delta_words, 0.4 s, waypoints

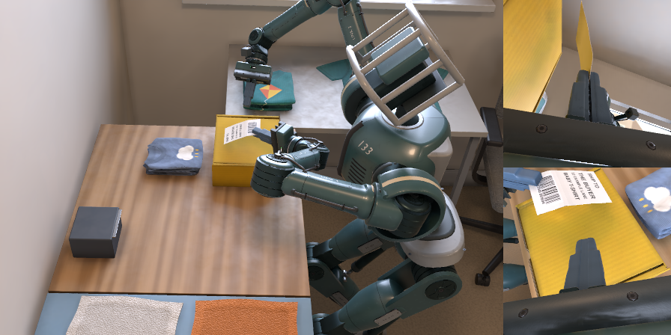R 17 1053 1507, -19 62 -76, -97 1 25, 0. L 48 1058 1366, -76 12 64, -16 -99 0, 0. Base. Camera 1220, 2 66 75, 100 -3 0

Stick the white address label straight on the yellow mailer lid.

R open 1 L right 23 down 7 away 23 tipaway 0 close 1 B500500500
